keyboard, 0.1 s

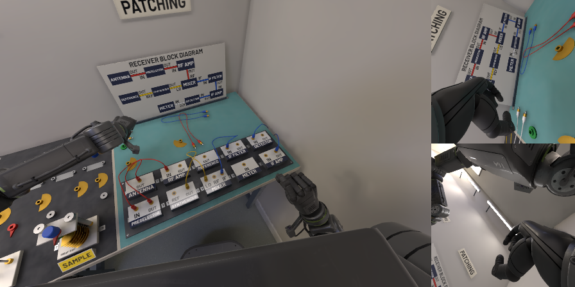R 154 363 176, -54 -8 84, -31 -91 -29, 12, tips 14 22 90, 14 57 91, 5 36 63, -8 34 55, -18 33 50. L -334 462 397, -42 87 25, -21 18 -96, 13, tips 15 -22 91, 14 -57 91, 5 -37 63, -8 -34 55, -18 -33 50. Base. Head -8 53. Camera 1450, 0 80 60, 100 0 0

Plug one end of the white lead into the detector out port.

L> a18 f14 w13 k1 q4 l6
